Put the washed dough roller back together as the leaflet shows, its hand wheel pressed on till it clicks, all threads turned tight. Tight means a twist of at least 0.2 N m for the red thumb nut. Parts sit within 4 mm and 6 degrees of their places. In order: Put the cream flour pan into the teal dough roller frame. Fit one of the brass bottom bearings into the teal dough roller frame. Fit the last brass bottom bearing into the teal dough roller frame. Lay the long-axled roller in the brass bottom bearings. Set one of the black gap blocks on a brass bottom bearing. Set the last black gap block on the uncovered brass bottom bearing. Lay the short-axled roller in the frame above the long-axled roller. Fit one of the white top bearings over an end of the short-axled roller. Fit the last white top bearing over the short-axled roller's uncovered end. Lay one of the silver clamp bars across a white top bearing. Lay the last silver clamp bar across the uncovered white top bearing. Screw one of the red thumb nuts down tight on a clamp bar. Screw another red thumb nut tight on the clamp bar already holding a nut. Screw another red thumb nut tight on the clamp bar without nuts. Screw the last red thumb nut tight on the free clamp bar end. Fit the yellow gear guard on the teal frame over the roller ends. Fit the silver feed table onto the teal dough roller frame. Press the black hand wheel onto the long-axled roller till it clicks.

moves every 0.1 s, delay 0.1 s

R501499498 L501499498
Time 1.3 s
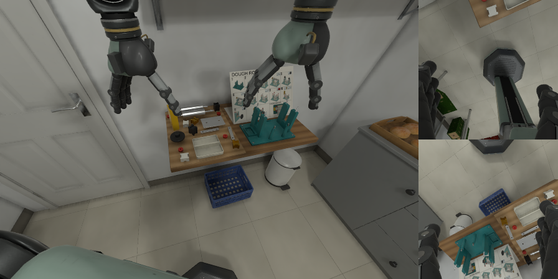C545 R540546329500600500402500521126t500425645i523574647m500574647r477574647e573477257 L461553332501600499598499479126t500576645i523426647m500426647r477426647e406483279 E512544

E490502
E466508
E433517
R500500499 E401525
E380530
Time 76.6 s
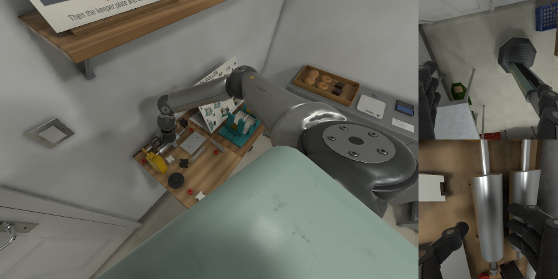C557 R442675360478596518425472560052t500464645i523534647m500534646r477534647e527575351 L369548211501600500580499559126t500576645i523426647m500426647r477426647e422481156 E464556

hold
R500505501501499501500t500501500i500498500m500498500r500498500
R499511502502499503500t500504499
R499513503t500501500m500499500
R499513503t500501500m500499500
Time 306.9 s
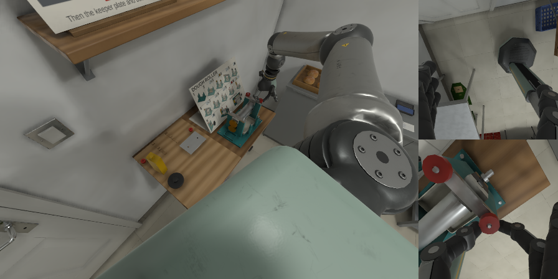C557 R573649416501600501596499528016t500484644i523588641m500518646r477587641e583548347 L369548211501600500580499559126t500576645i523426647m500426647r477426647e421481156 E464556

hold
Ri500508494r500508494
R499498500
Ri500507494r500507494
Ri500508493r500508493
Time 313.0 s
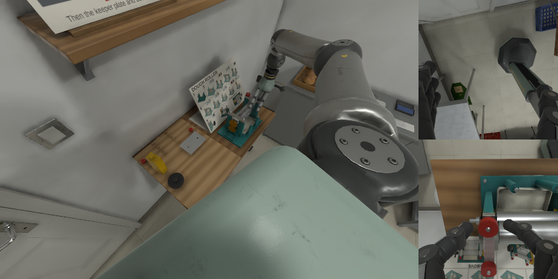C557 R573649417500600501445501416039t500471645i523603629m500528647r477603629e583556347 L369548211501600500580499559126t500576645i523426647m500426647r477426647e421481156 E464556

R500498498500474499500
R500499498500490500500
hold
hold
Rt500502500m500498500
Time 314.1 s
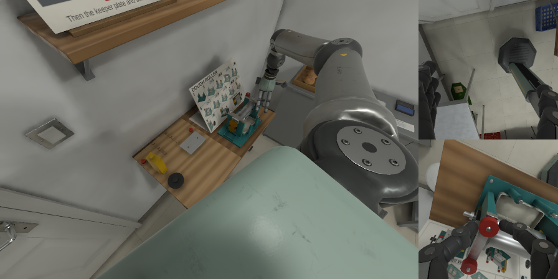C557 R573649417501600501479501402025t500478645i523603629m500521647r477603629e583555347 L369548211501600500580499559126t500576645i523426647m500426647r477426647e421481156 E464556

Rt500507498i500499501m500490497r500499501
Rt500520491i500495504m500470485r500495504
Rt500531482i500494505m500455470r500494505
Rt500534479i500494505m500452465r500494505
Rt500535479i500494505m500451465r500494505
Rt500534480i500494505r500494505
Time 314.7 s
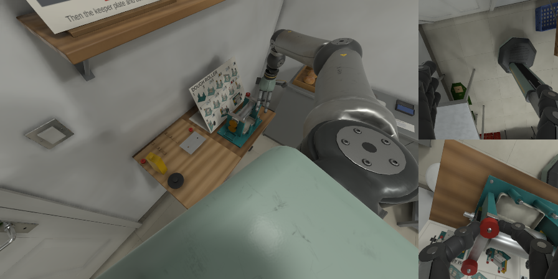C557 R573650417501600500480501402019t500482644i523596635m500518646r477596635e583555347 L369548211501600499580499559126t500576645i523426647m500426647r477426647e420481156 E464556

Ri500493505m500451466r500493505
Ri500493505r500493505
hold
Ri500496502r500496503
hold
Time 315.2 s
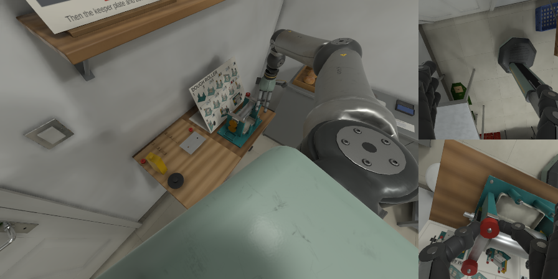C557 R573650417501600500480501402019t500482644i523588641m500518646r477588641e583555347 L369548211501600499580499559126t500576645i523426647m500426647r477426647e421481156 E464556

Rr500500499
Ri500508495r500508494
Ri500517487r500508494
hold
Ri500510491r500508494
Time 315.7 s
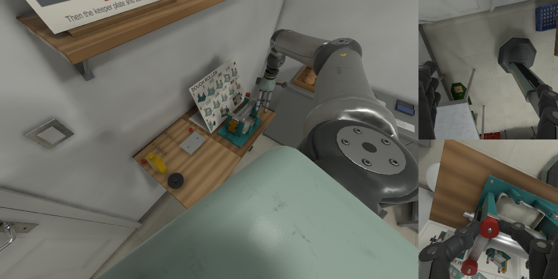C557 R573650417501600500480500402019t500482644i523596635m500518646r477589640e583555347 L369548211501600499580499559126t500576645i523426647m500426647r477426647e420481156 E464556

Rr500508494
hold
Rr500507494
Rr500507494
hold
hold
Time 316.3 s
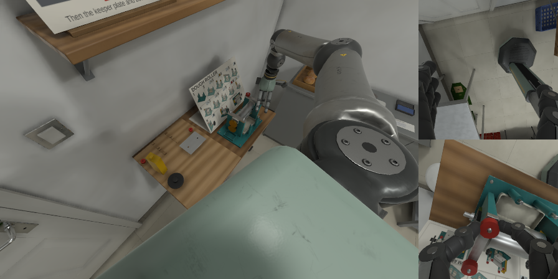C557 R573650417501600500480500402019t500482644i523603628m500518646r477597634e583555347 L369548211501600499580499559126t500576645i523426647m500426647r477426647e420481156 E464556

R499497498501510500500
R499497498501518500500
R498497498501513500500
hold
R497497500500501501500
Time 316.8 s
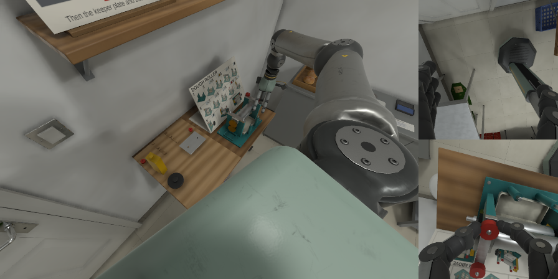C557 R573650417501600501463501407017t500483644i523603628m500517646r477599633e583555347 L369548211501600500580499559126t500576645i523426647m500426647r477426647e420481156 E464556

hold
hold
R496497500501500500500t500526486m500461477r500504496
Rt500509497m500485495r500502499
Rt500499500m500500501r500501500
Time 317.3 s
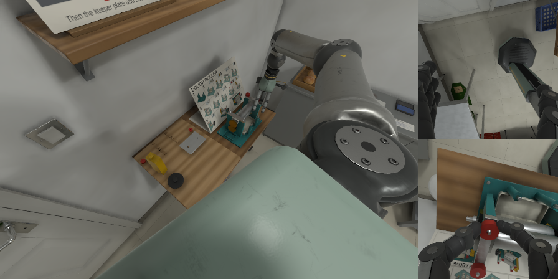C557 R573650417501600500463500407017t500483644i523603628m500517646r477599633e583555347 L369548211501600499580499559126t500576645i523426647m500426647r477426647e420481156 E464556

Rm500500499
Rm500500499
Rt500500499r500499501
Rt500498499m500501499
Rt500494500m500505500r500502499
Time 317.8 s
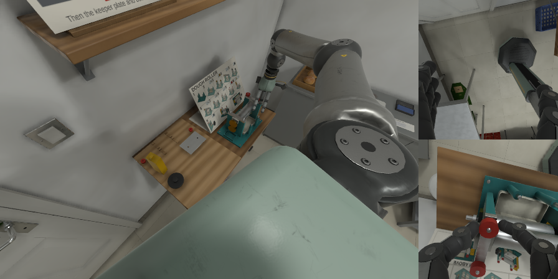C557 R573649417501600500463501407024t500479644i523603628m500521646r477598633e583555347 L369548211501600500580499559126t500576645i523426647m500426647r477426647e420481156 E464556

R499498499t500491500i500500501m500508500r500503497
Rt500492501r500503497
Rt500495501m500503501r500503497
hold
hold
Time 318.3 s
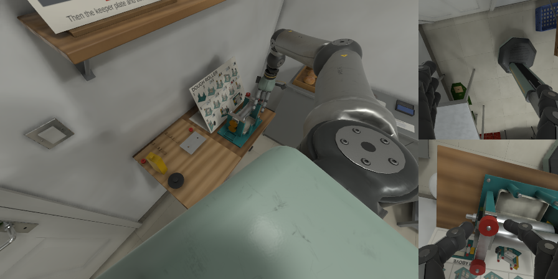C557 R573649417501600501463501407039t500471645i523603628m500528647r477598633e583555347 L369548211501600500580499559126t500576645i523426647m500426647r477426647e421481156 E464556

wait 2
R500499498500499500500
R500499498500497500500
R500498498500494500500
R500498499500489500500
R500499498500474500500e498494501
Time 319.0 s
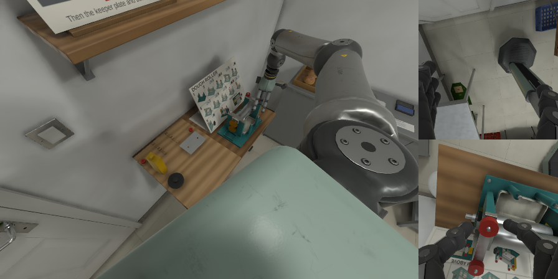C557 R573649417500600501469501405039t500470645i523603629m500527647r477598633e583555347 L369548211501600500580499559126t500576645i523426647m500426647r477426647e421481156 E464556

R499499498500462499500
R499498499501473500500
R500499498500491500500
hold
hold
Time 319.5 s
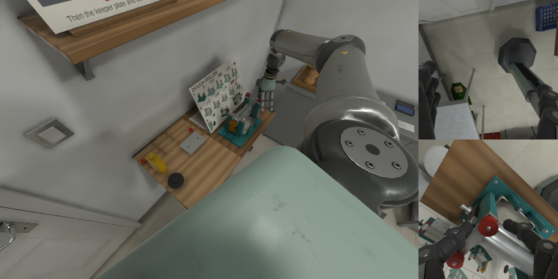C557 R573649417501600501509501400039t500470645i523603629m500527647r477598633e583553347 L369548211501600500580499559126t500576645i523426647m500426647r477426647e421481156 E464556

Rt500502500m500497500r500505496
Rt500505500m500494500
Rt500505500
Rt500505500m500494500
Rt500505500m500494500
Rt500505500m500494500
